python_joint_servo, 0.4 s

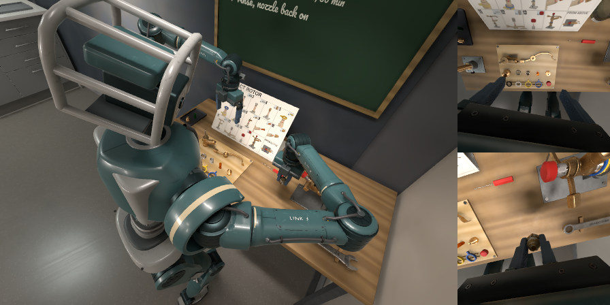R joints 91 43 -97 106 -91 84 -130, 444 -167 163, 1 0 -100, 23 -97 1, 23. L joints 134 37 -124 110 -58 76 -119, 407 160 301, -1 0 -100, 4 -100 -1, 110. Torso joints 426. Base. Camera -73 -396 850, 46 50 -73, 78 -62 7
right.servo_j([1.595, 0.744, -1.697, 1.855, -1.594, 1.460, -2.260])
right.gripper.move(0.023)
left.servo_j([2.343, 0.642, -2.165, 1.928, -1.020, 1.329, -2.070])
left.gripper.move(0.110)
torso.move(0.426)
base.move(0.000, 0.000, 0.000)

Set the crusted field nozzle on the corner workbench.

right.servo_j([1.412, 0.693, -1.792, 1.867, -1.795, 1.296, -2.168])
right.gripper.move(0.000)
left.servo_j([2.343, 0.642, -2.165, 1.928, -1.021, 1.328, -2.070])
